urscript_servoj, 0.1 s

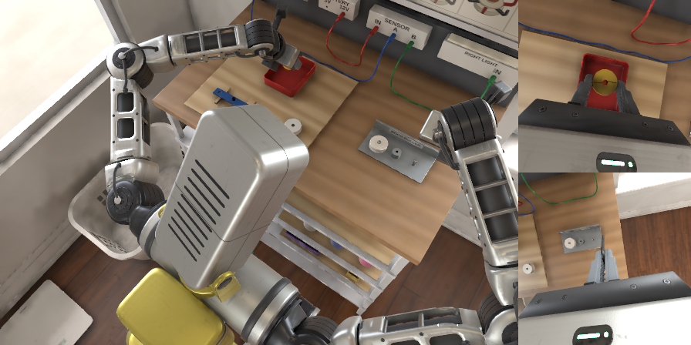R joints 122 46 -82 95 -86 101 -136, 485 -219 227, 46 0 -89, 9 -100 4, 4. L joints 114 45 -107 90 -97 68 49, 594 241 76, 54 2 -84, 3 -100 0, 43. Torso joints 240. Base. Camera -25 -228 901, 33 34 -88, 63 -78 -7
servoj([2.1217, 0.7986, -1.4325, 1.6518, -1.5007, 1.7555, -2.3751]) # right
rq_move(245) # right
servoj([1.9968, 0.7849, -1.8655, 1.5742, -1.7002, 1.1876, 0.8606]) # left
rq_move(156) # left
set_torso([0.240])
set_base([0.000, 0.000, 0.0000])

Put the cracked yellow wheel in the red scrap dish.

rq_move(255) # right
servoj([1.9843, 0.7885, -1.8694, 1.5812, -1.7123, 1.1753, 0.8682]) # left
rq_move(179) # left
set_base([0.000, 0.000, 0.0001])
